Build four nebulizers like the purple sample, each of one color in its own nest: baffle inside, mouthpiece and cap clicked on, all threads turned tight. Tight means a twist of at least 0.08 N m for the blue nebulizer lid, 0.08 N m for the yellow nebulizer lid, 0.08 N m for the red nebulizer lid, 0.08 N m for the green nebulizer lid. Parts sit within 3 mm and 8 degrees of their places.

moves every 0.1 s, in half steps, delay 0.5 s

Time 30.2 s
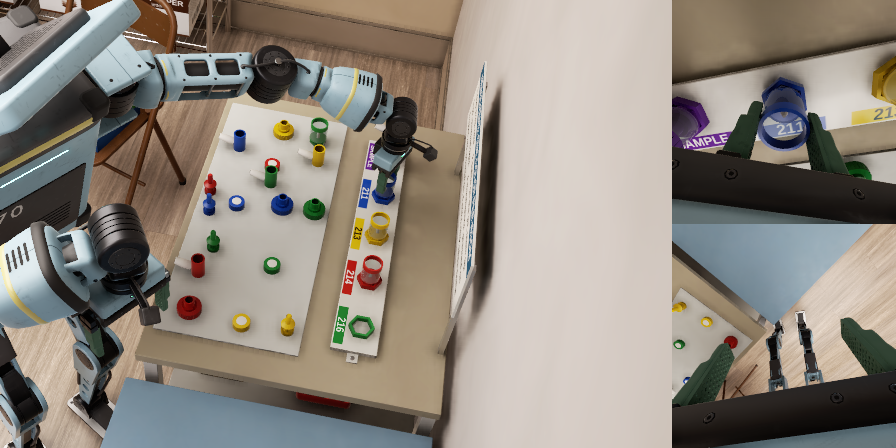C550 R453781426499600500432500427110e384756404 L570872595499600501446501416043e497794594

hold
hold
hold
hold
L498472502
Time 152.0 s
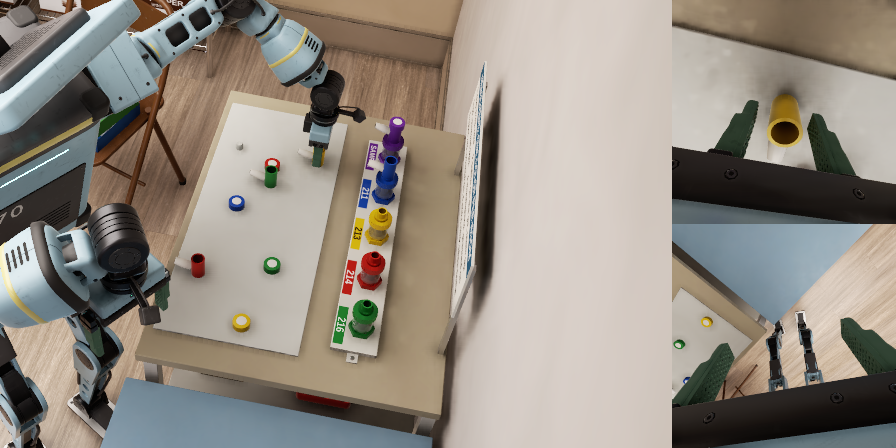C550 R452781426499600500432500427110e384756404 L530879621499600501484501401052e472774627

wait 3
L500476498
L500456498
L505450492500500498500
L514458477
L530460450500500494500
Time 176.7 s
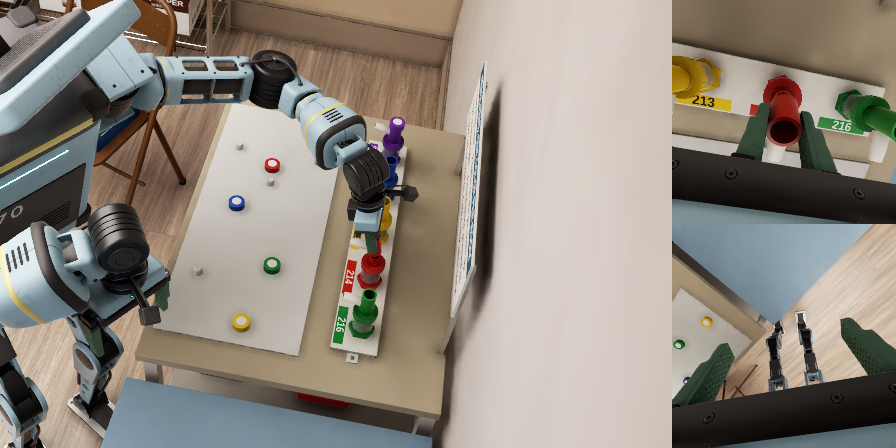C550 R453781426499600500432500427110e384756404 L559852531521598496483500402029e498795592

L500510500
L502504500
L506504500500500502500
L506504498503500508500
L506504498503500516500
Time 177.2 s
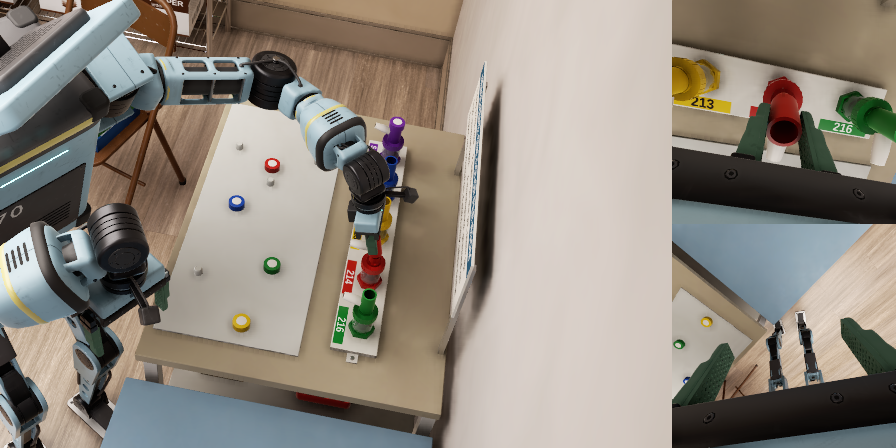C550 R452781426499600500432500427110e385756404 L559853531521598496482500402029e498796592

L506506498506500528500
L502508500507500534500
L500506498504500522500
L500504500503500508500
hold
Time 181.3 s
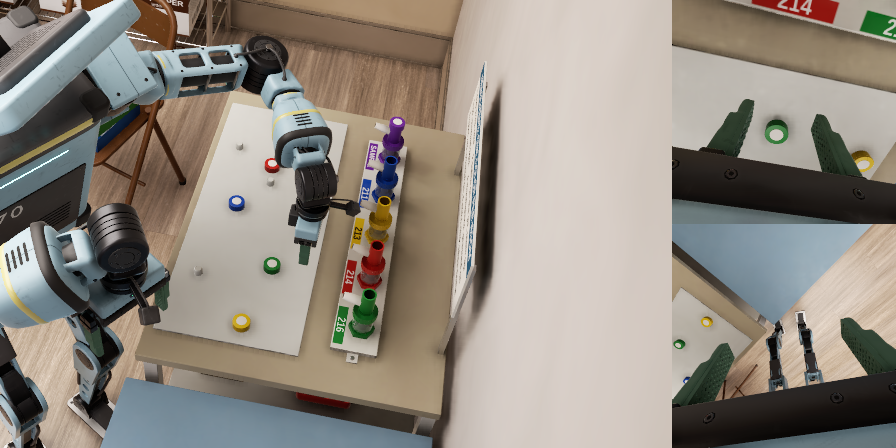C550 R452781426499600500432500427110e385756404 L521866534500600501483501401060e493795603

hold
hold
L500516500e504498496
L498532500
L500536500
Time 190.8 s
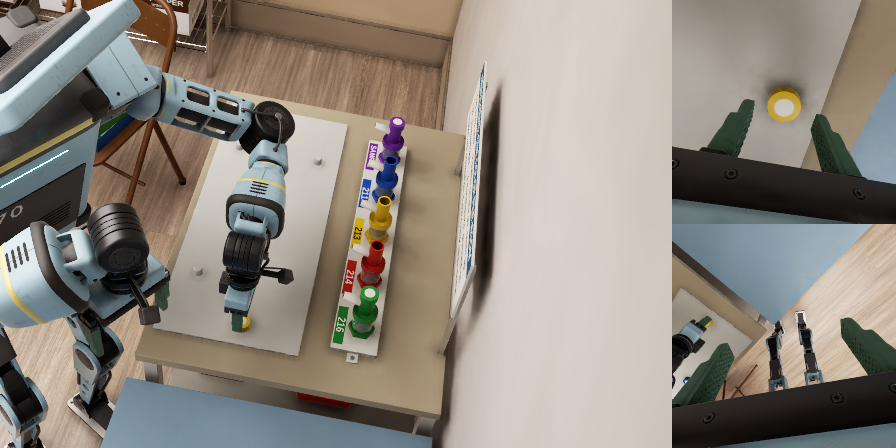C550 R452781426499600500432500427110e384756404 L491876497499600501483500401060e498814573

L500520500
hold
hold
L500500500500500500466
hold
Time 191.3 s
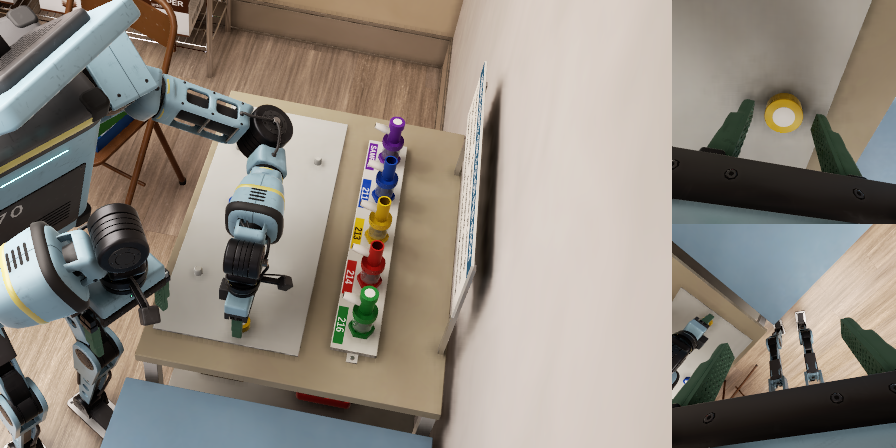C550 R452781426499600500432500427110e384756404 L491883497499600501483500401060e497816572

hold
hold
hold
hold
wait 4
L511484509
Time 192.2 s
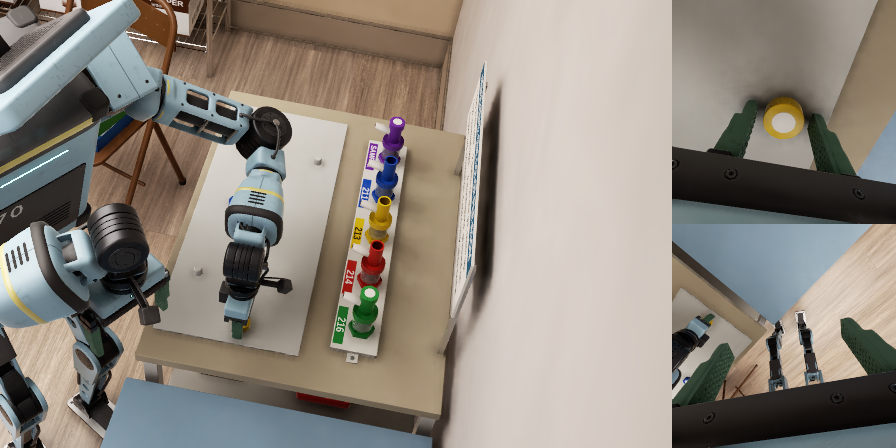C550 R452781426499600500432500427110e384756404 L491884497499600501483500401045e496817572

L524466522500500498500
L547456543
L569452563500500496500
L584450574500500494500e501442572
L588452578500500494500
L590454579500500494500
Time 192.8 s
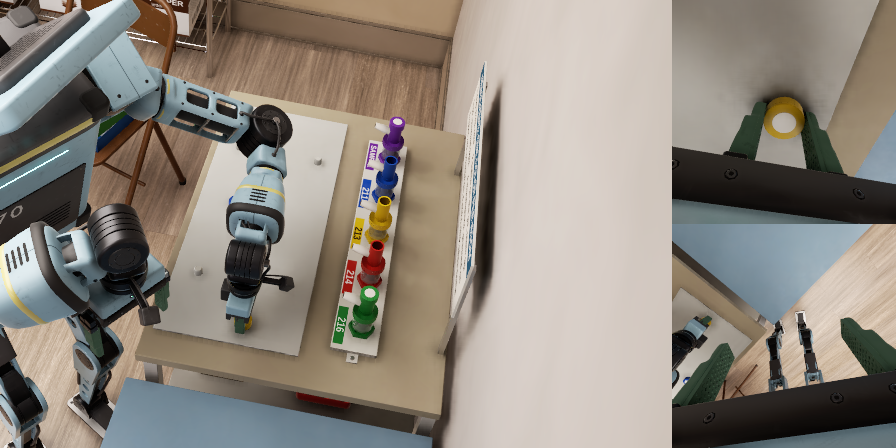C550 R452781426499600500432500427110e385756404 L492883497499600501483501402037e496817573

L590456581500500494500
L590456581500500494500
L590458579500500494500
L592456581500500494500
L590458579500500494500
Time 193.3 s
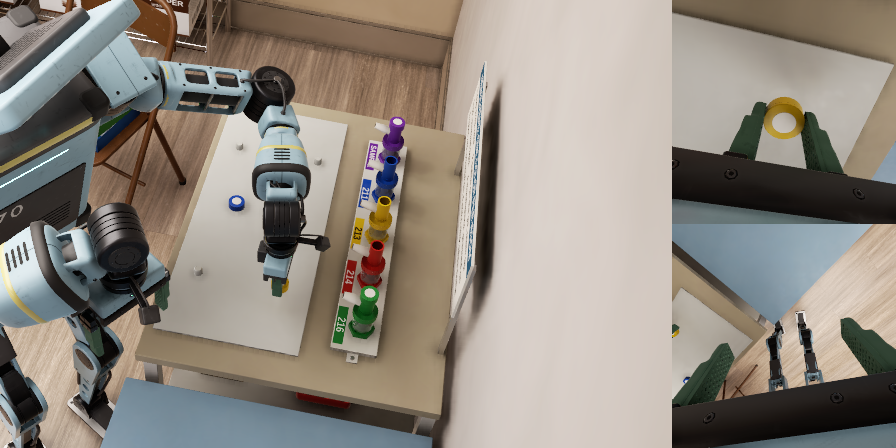C550 R452781426499600500432500427110e384756404 L510871514504600500483500402037e497804589

L590458581497500492500
L590460579497500492500
L590462579500500494500
L586468576502500494500
L567484559
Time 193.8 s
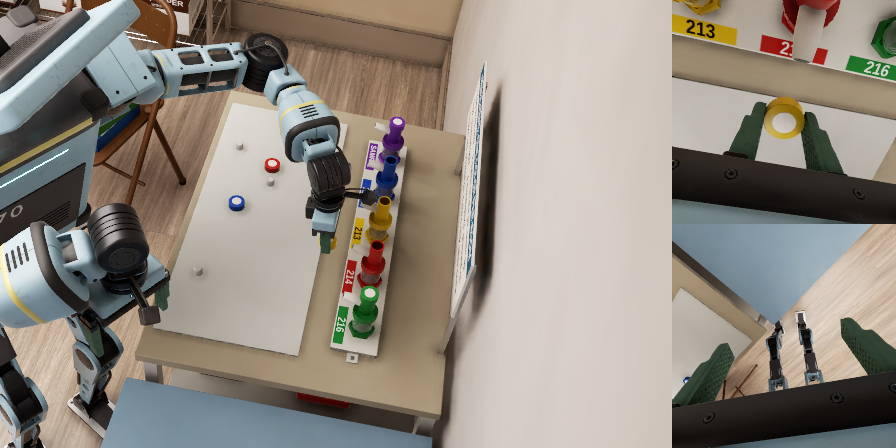C550 R452781426499600500432500427110e384756404 L537858538509600499482501402037e493794603

L547494543500500496500
L524502520
hold
hold
hold
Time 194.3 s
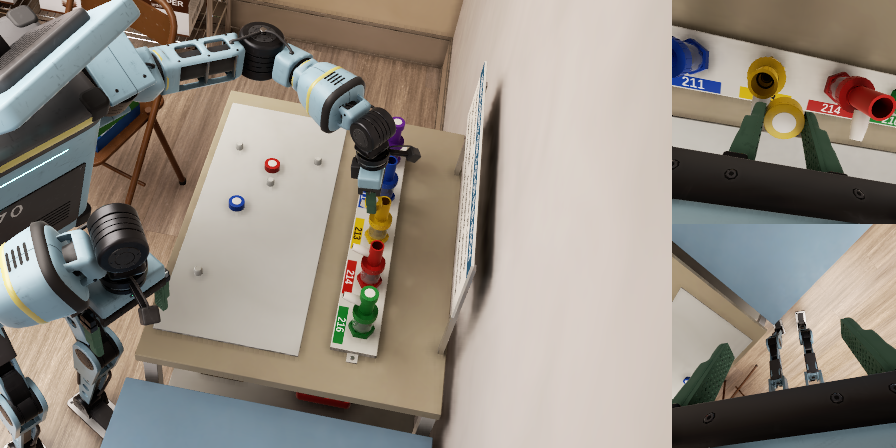C550 R452781426499600500432500427110e384756404 L560848559515599498482501402037e491789607

L500508500
L500514500
L500514498
L500508498
L502506498e502494498
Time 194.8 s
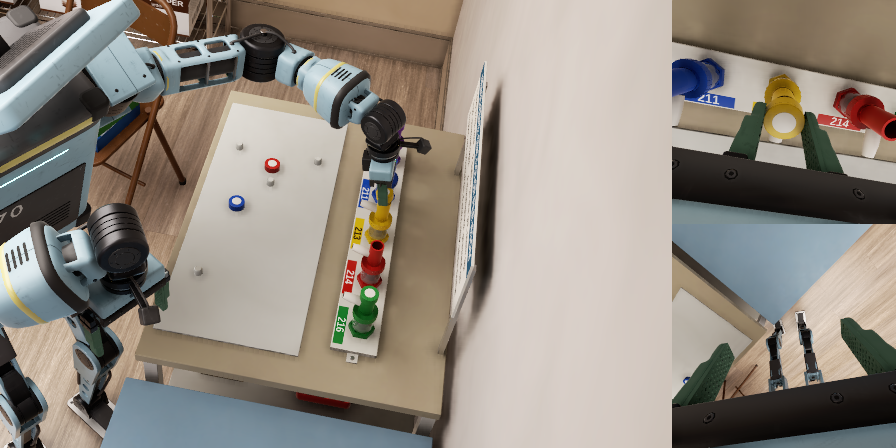C550 R452781426499600500432500427110e384756404 L565848563516599498482501402037e491790606

L506504500
L506502500500500504500
L502506500503500512500
L500508500503500520500
L498508500504500526500
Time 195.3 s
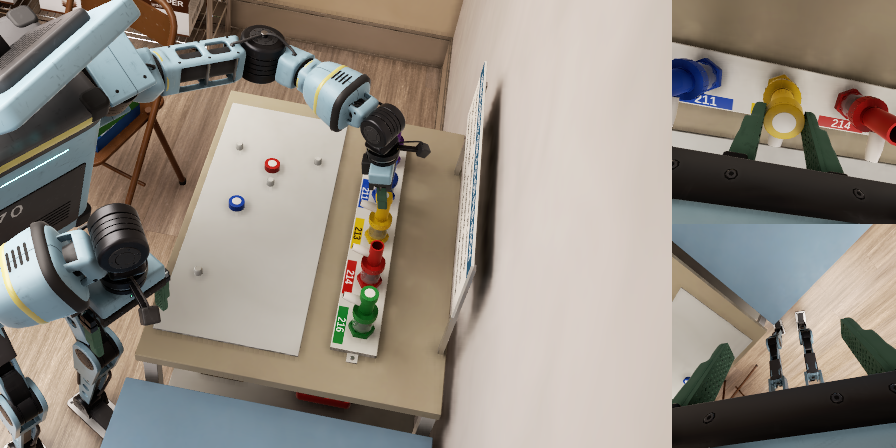C550 R452781426499600500432500427110e384756404 L565851563516599498482501402037e491790605

L496506500503500518500
hold
hold
hold
hold
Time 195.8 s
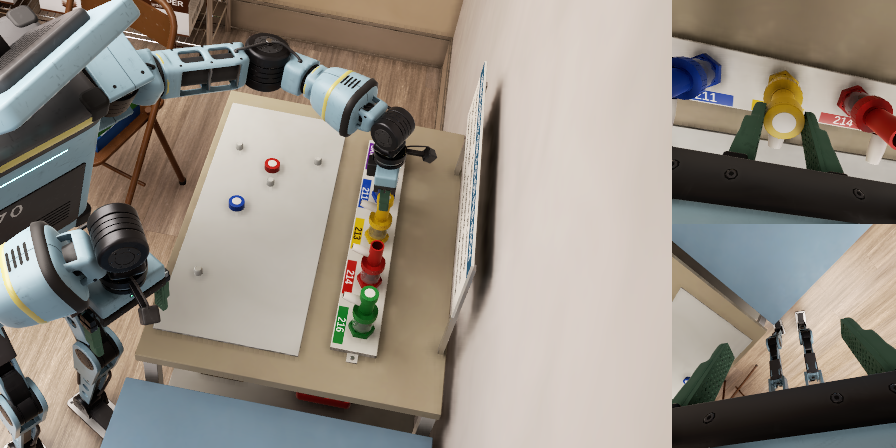C550 R452781426499600500432500427110e384756404 L565852563505600499482500402037e494792600

hold
L502510500
L500520500
L500524500
L500528500
L500530500
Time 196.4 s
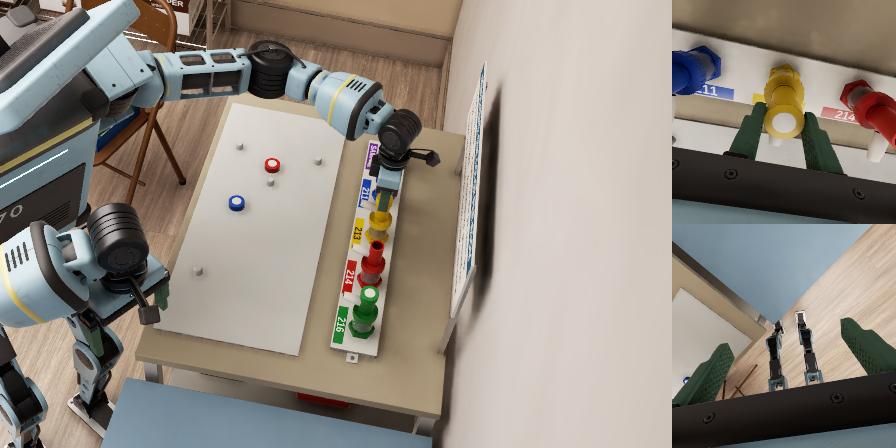C550 R452781426499600500432500427110e384756404 L565853563500600501482501402037e496793596

hold
L500520502
L500510502
L500500500
L500492500
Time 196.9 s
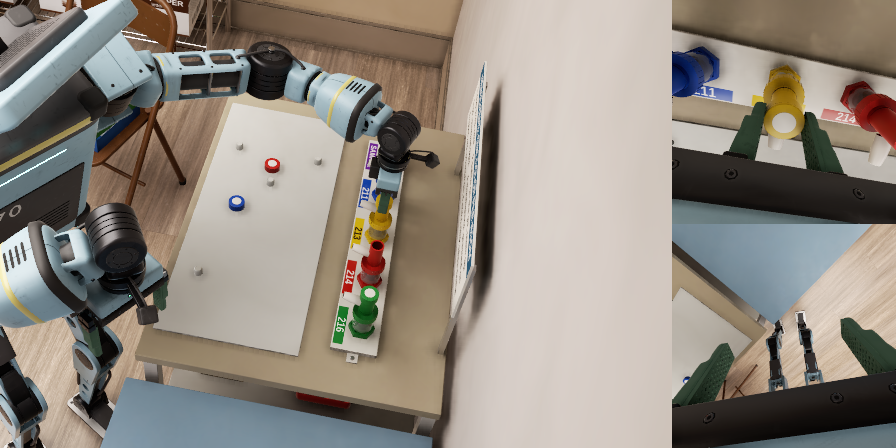C550 R452781426500600500432500427110e384756404 L565854563501600500483500402037e496793596

L500490500
hold
hold
L500500500
hold
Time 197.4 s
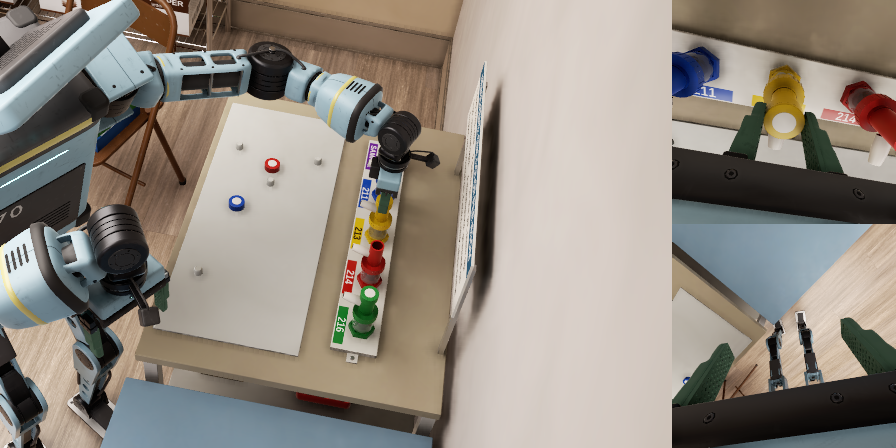C550 R452782425499600500432500427110e385756404 L565854563500600500482500402037e496793596

L500504500
L500506500500500500517
L498506500
hold
hold
hold
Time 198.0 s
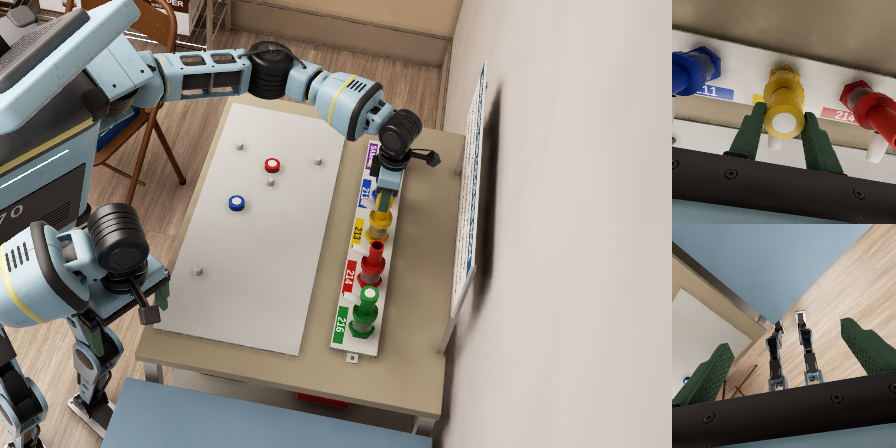C550 R452781426499600500432500427110e384756404 L565853563500600501482501402037e496793596

hold
L492488501
L480480503500500500506
L449492512
L417512520
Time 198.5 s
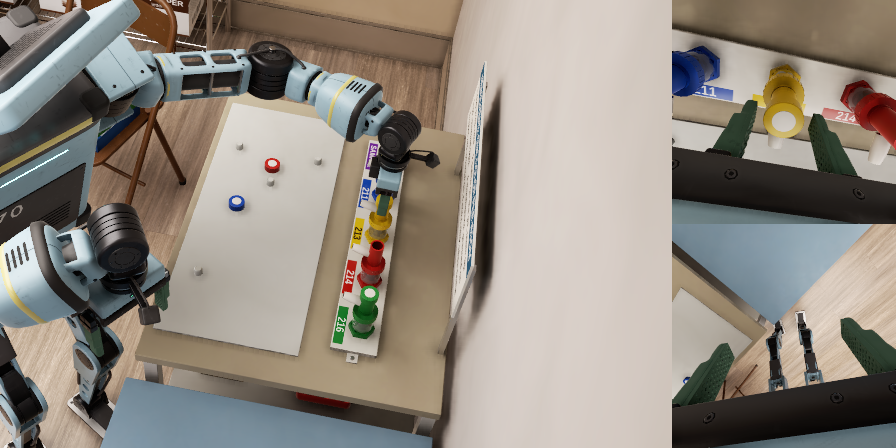C550 R452781426499600500432500427110e384756404 L565854563500600501482501402054e496793596

L394526524
L384532525
L378538525
L378540525
L380542525e449448544
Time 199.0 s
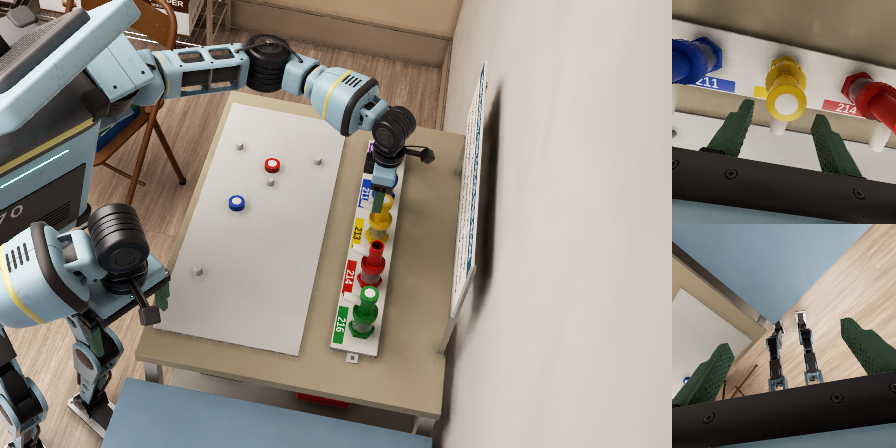C550 R453781425499600500432500427110e384756404 L560851564500600501482501402060e493791602

L378544525e453456536
L378542525e458460527
L382540525e463460521
L382542527500500502500e471468514
L388540525
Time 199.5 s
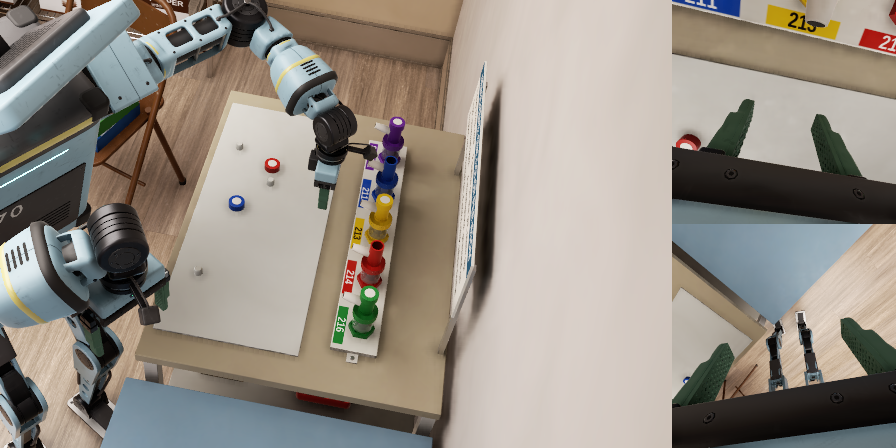C550 R452781426499600500432500427110e384756404 L533859569501600501482501402060e479778621

L409530519
L433524513
L464512507
hold
hold
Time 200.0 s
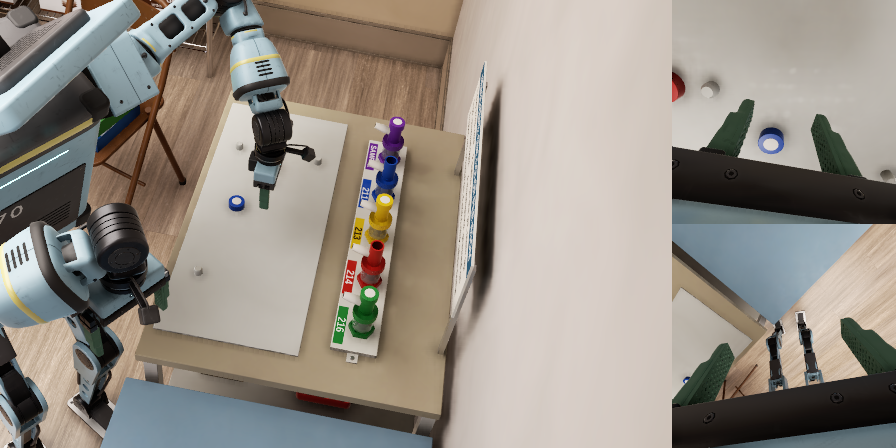C550 R452781426499600500432500427110e385756404 L497871577500600501482501402060e468767628

hold
hold
L500518500
L502534502
L502538502
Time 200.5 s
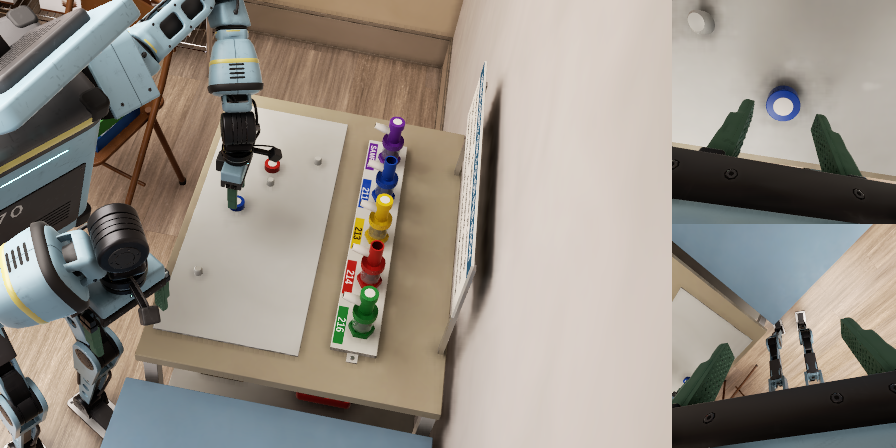C550 R452781426499600500432500427110e384756404 L482876580500600500482500402060e466764629

L500532500
L500518500
hold
L500500500
L500500498500500500466
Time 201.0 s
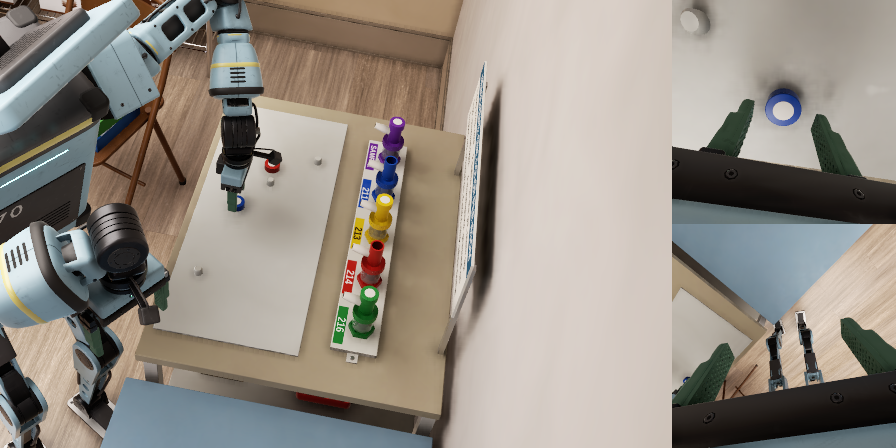C550 R452781426499600500432500427110e384756404 L482879580499600500482500402060e468766628

hold
L500500500
hold
hold
hold
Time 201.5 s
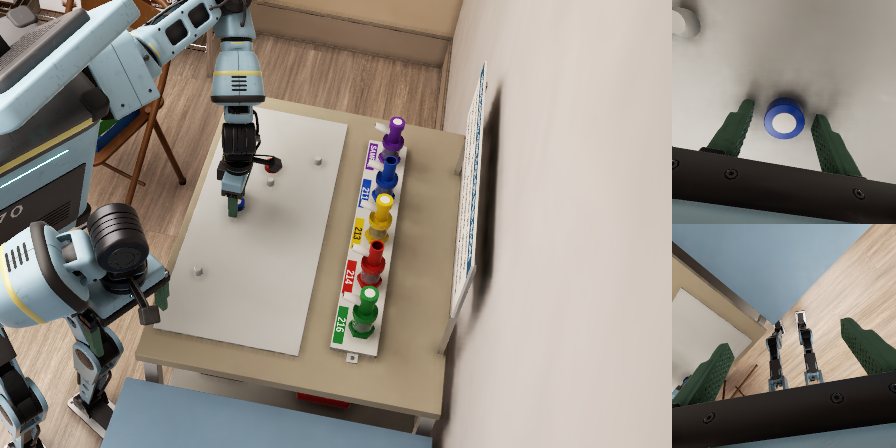C550 R452781426499600500432500427110e384756404 L482883580499600500482500402060e470769627

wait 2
L514474503
L535450505500500498500
L569438511500500496500e471470514
L598438517500500494500
L614442520498500494500
L620448521498500494500
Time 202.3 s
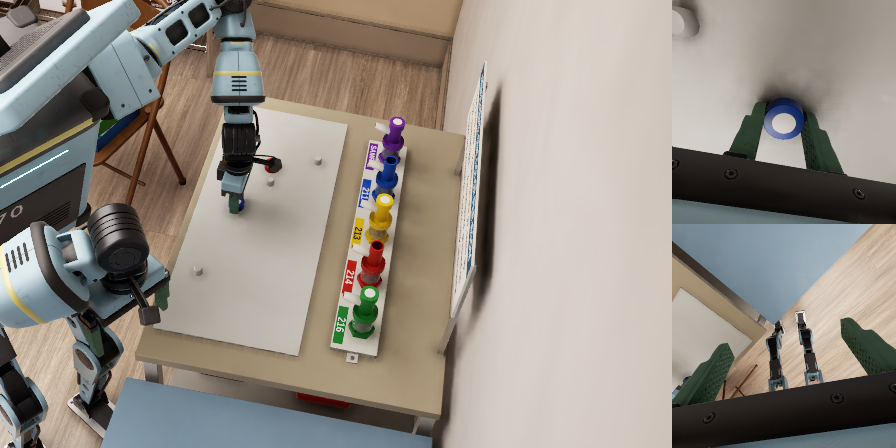C550 R452781426499600500432500427110e384756404 L482883580499600500482500402037e470769627

L622452519499500492500
L620454519499500492500
L624454521499500492500
L624456521499500492500
L624458521499500492500
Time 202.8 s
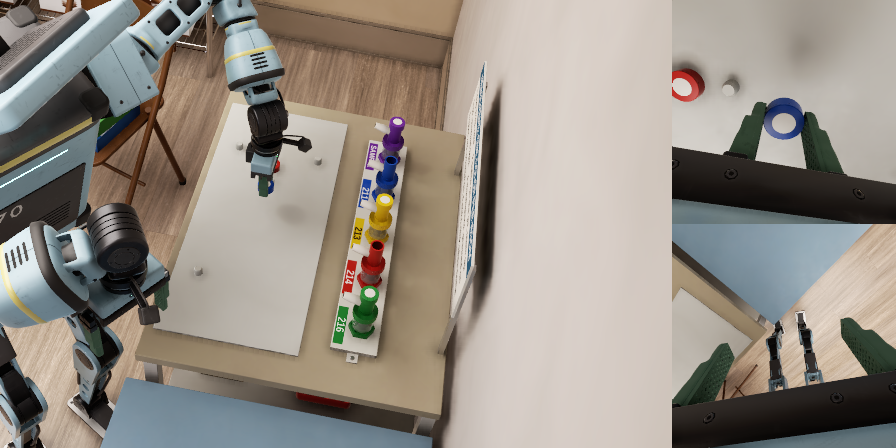C550 R452781426499600500432500427110e384756404 L499870583503600500482500402037e465763630

L624458521499500492500
L622462521499500492500
L616468519499500492500
L593482515
L567496511502498496500
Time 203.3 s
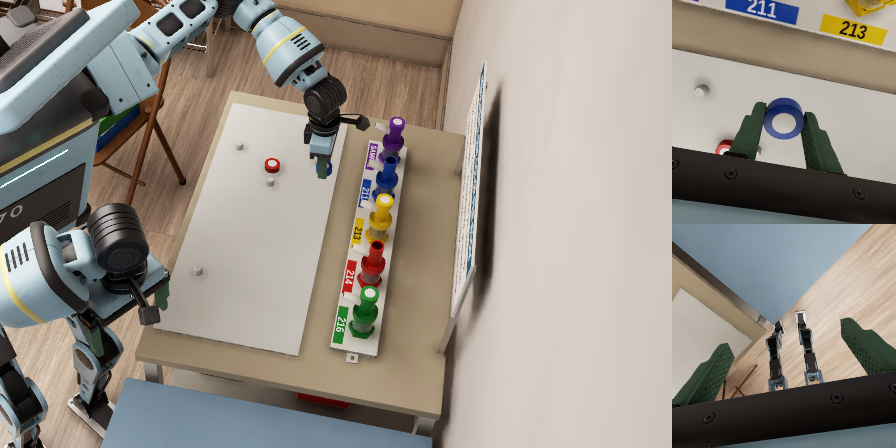C550 R452781426499600500432500427110e384756404 L535856589509600499482500402037e471769627

L535502505
L510502503502500496500
hold
hold
L500510500
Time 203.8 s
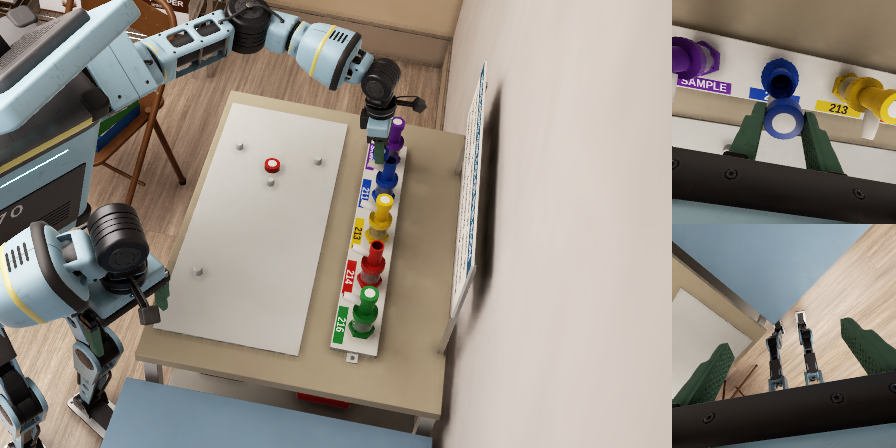C550 R453781426499600500432500427110e384756404 L566847594514599497482499402037e484783616

L500516500
L500514500
L500510500
L502506500
L506504500500500502500
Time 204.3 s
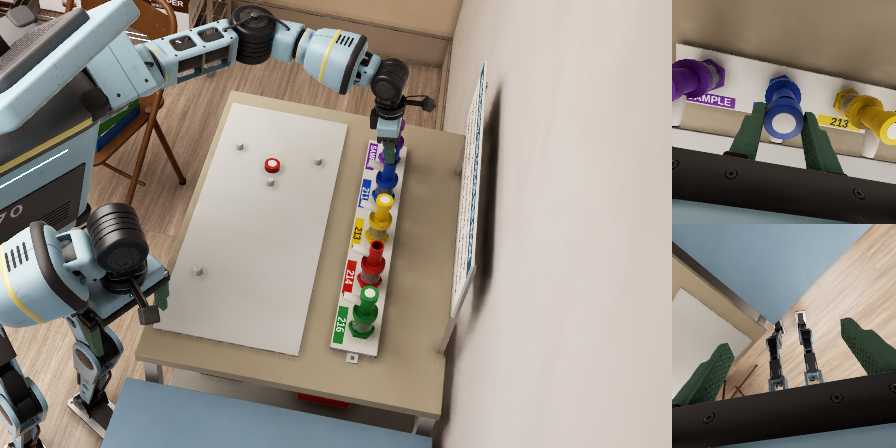C550 R452781426499600500432500427110e384756404 L570847595517599498482501402037e486785614

L506504500502500506500
L504506500503500512500
L500510500505500520500
L498514500506500526500
L498514500505500518500
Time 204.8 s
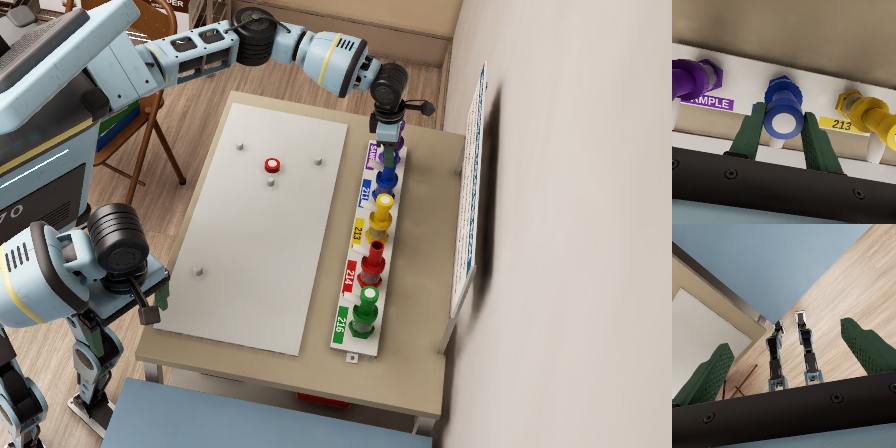C550 R452781426499600500432500427110e384756404 L570850595517599498482501402037e486786613

L500514502505500508500
hold
hold
L502496500
L502480500
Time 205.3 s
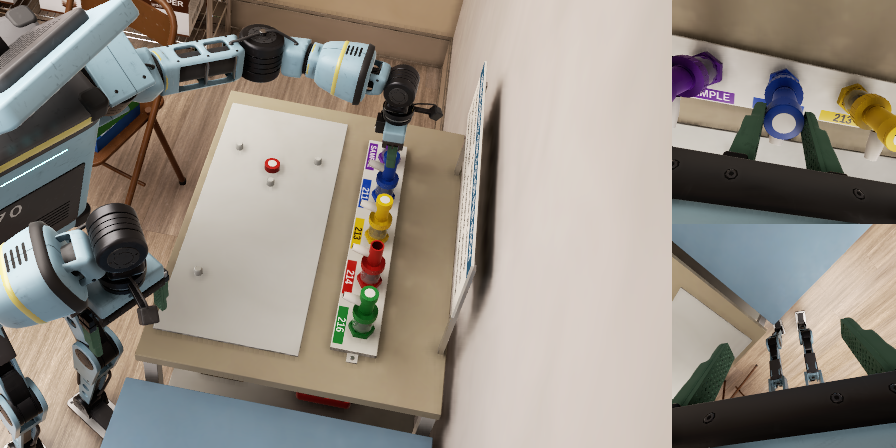C550 R452781426499600500432500427110e384756404 L570851595506600499482500402037e492791604

L502478500
hold
hold
hold
hold
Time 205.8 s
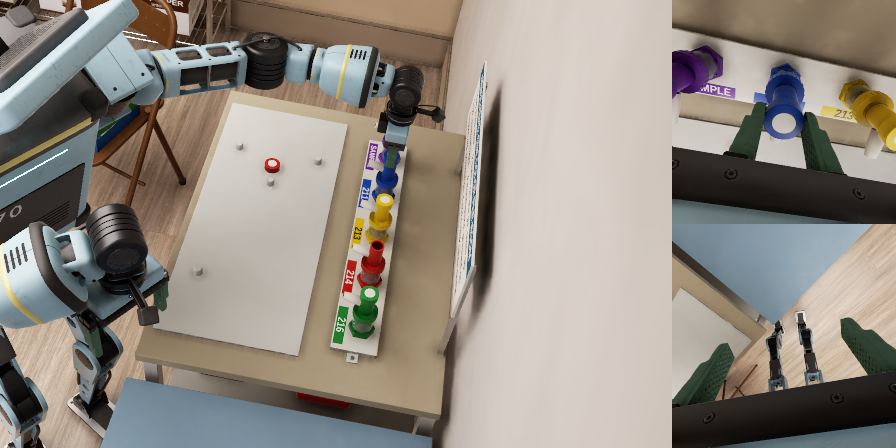C550 R452781426499600500432500427110e385756404 L570851595500600501483501402037e494791601

hold
L500500500497500488500
L498500500494500478500
L496498502494500474500
L498500500494500478500
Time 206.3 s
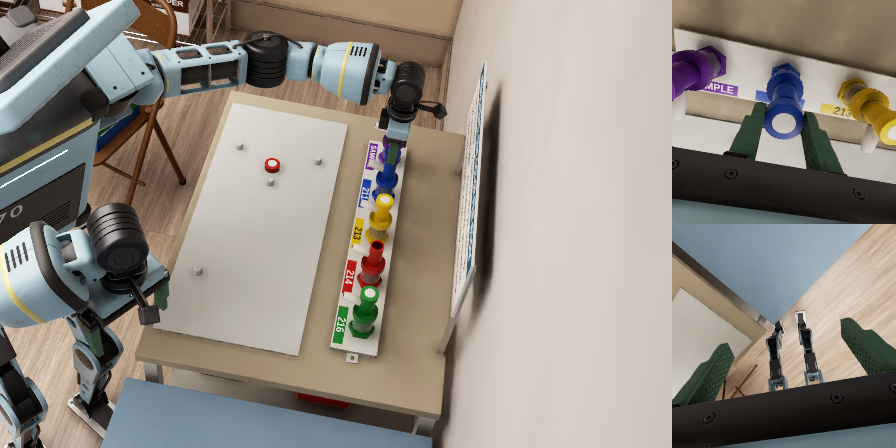C550 R452781426499600500432500427110e384756404 L570848595500600501483501402037e494790602

L498500498497500486500
hold
hold
hold
hold
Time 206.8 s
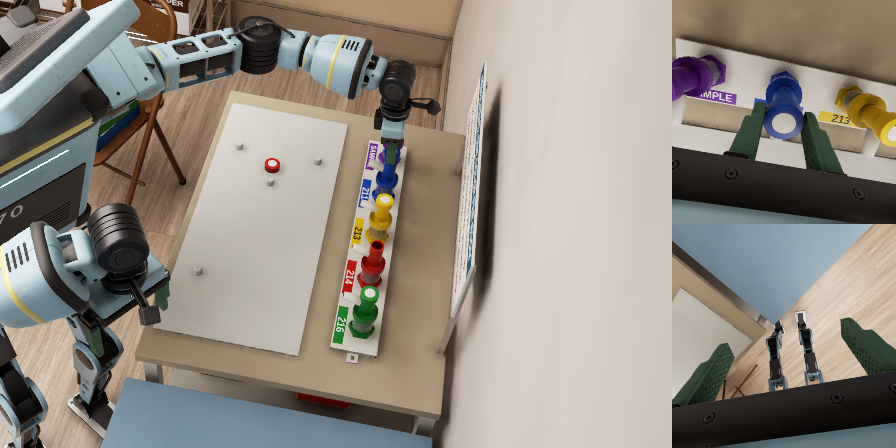C550 R452781426499600500432500427110e384756404 L570848595513599499483501402037e488787611

hold
hold
L500500502
hold
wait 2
L500508500
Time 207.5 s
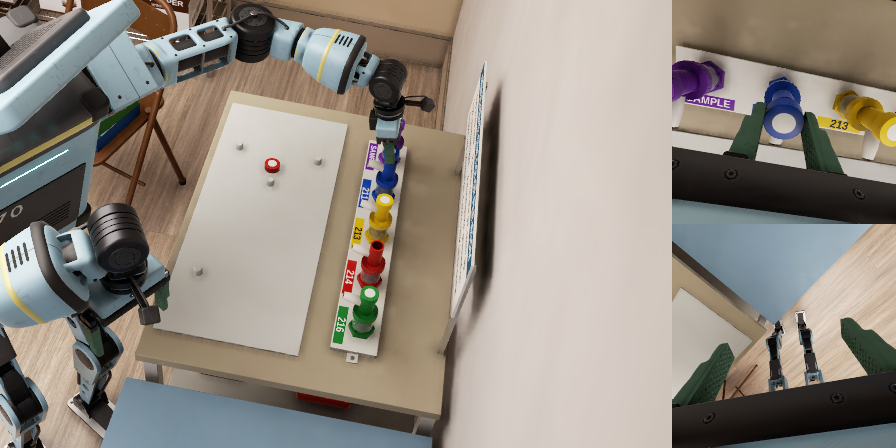C550 R452781426499600500432500427110e384756404 L570848595519598498483501402037e485784614

L500514500
L500514500
L500508500
L504506500
L506504498500500502500
L506506500500500506500
L504508500503500512500
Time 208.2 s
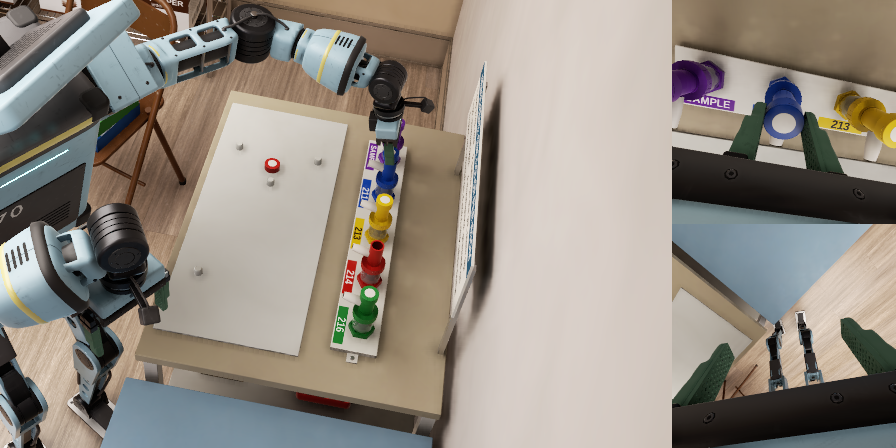C550 R452781426499600500432500427110e384756404 L570849595519598498483501402037e485785614

L500512500506500522500
L498516500506500526500e540524441
L500516500505500518500
L502514500505500508500
hold
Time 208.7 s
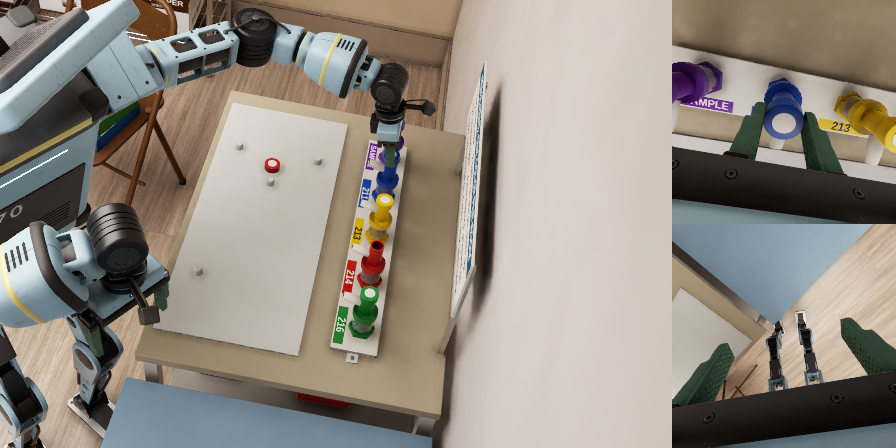C550 R452781426499600500432500427110e384756404 L571850595517599497483500402037e487786612

L502514502
L502512502
L502496502
L502480502
L502478502
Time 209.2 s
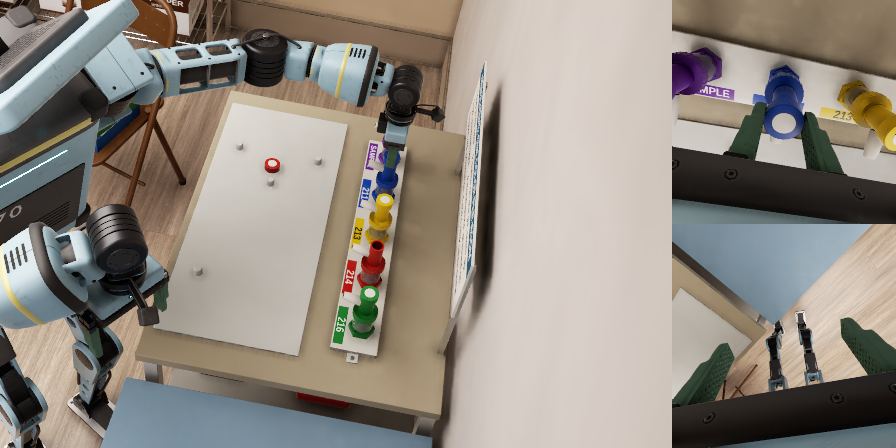C550 R452781425499600500432500427110e384756404 L570851595501600500483500402037e493790602

L498488500
hold
hold
hold
hold
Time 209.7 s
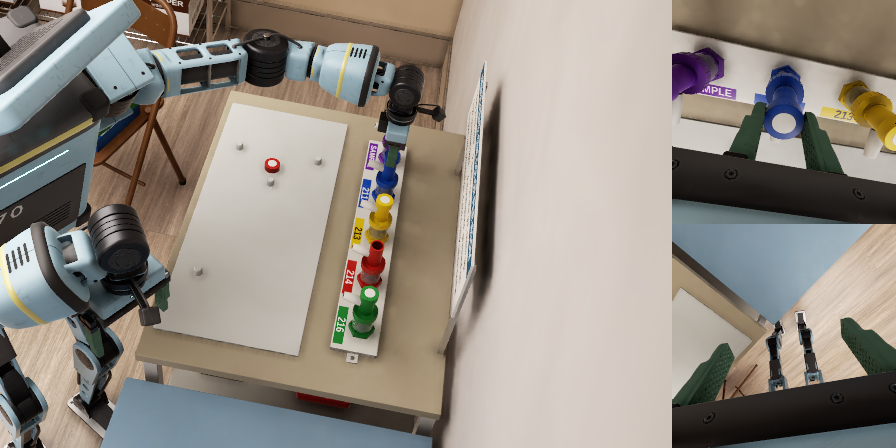C550 R453781426499600500432500427110e385756404 L571849595501600501483501402037e493790603

L500500500497500490500
L500500500496500478500
L496500502494500476500
L496500500495500480500
L498500498497500488500
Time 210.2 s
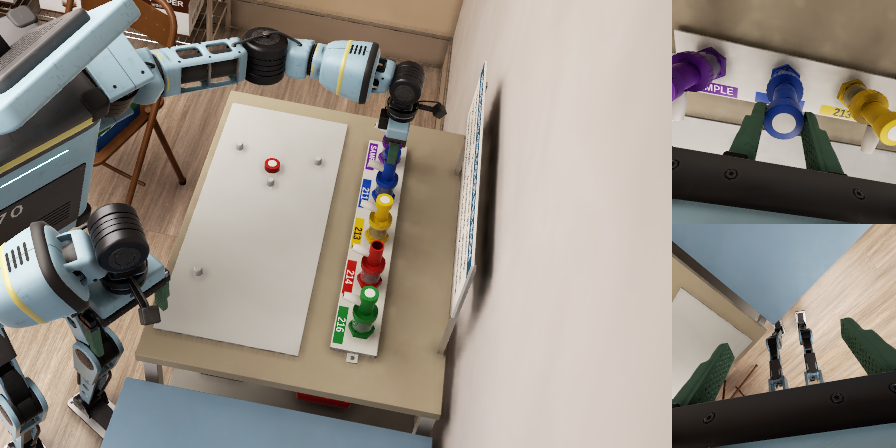C550 R453781426499600500432500427110e384756404 L570848595501600501483501402037e493789603

hold
hold
hold
L500508500
L500514500
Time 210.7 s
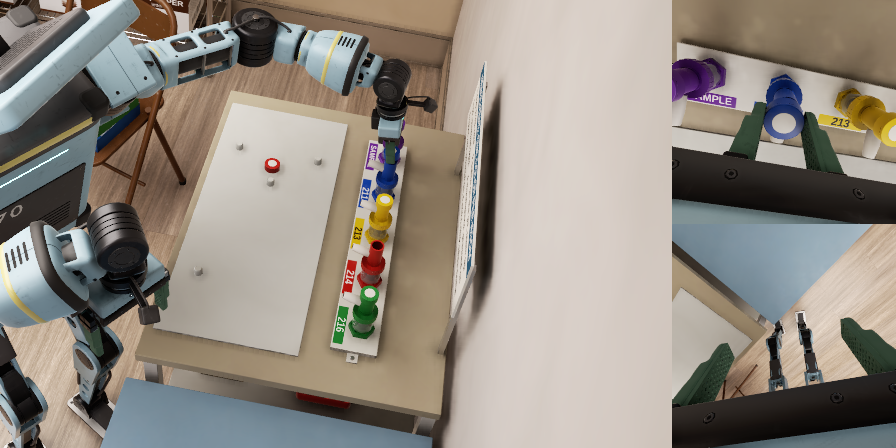C550 R452781426499600500432500427110e384756404 L570848596515599498483501401037e486785613

L500514500
L502510500
L504506500
L504504500
L504504500500500506500
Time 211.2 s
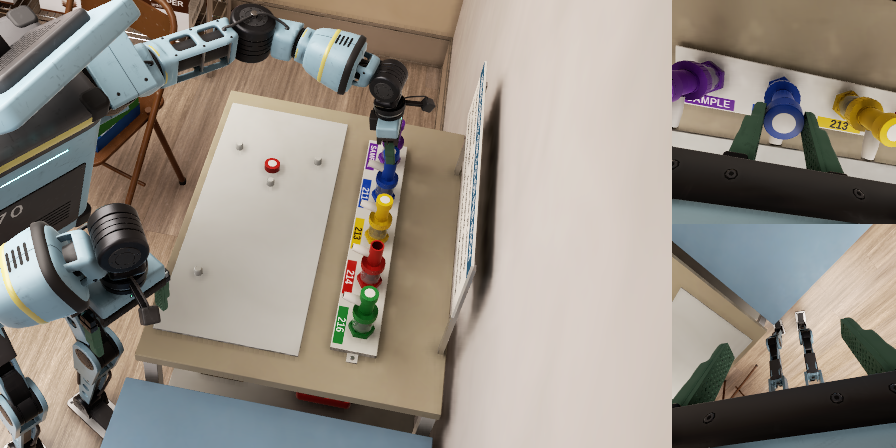C550 R452781426499600500432500427110e384756404 L570848595518598498483501402037e486784614

L502506500503500512500
L502508500503500520500
L498508500504500526500
L496506498503500520500
hold
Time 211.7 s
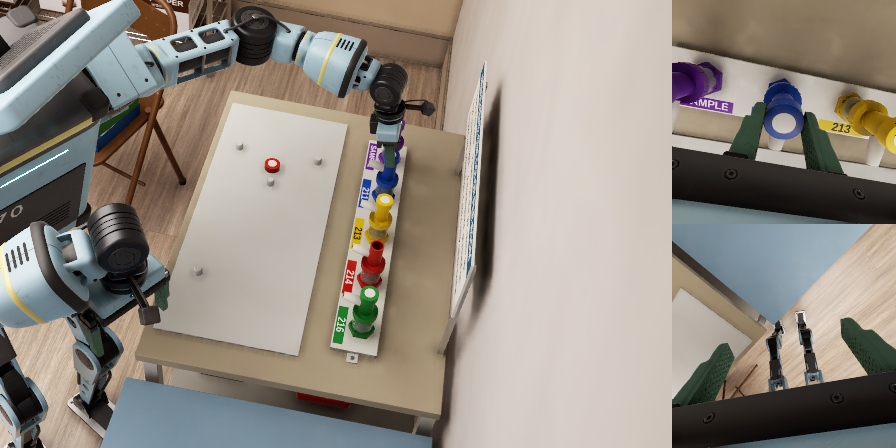C550 R452781426499600500432500427110e384756404 L571851595518598498483501402037e486785613

L500500502502500500500
hold
L500502500
L500512500
L500520500
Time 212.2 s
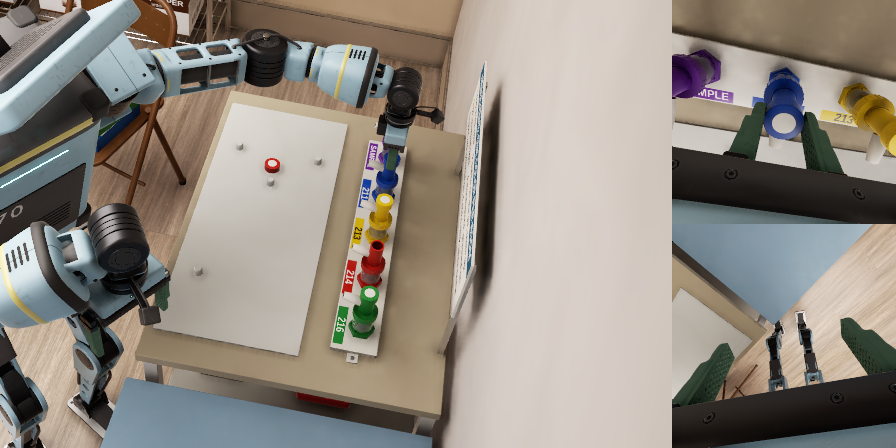C550 R453781426499600500432500427110e384756404 L571852595502600500483500402037e493791603

L500524500
L502532500
L502534500
L502530502
L502522502
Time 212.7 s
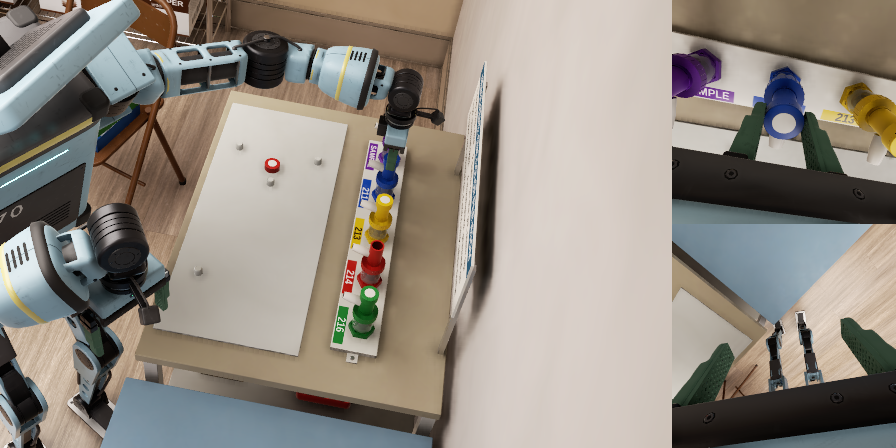C550 R452781426499600500432500427110e384756404 L571853595502600501483501402037e493791602

L502510502
L502500500
L500492502
L500490502500500498500
L498492502500500498500
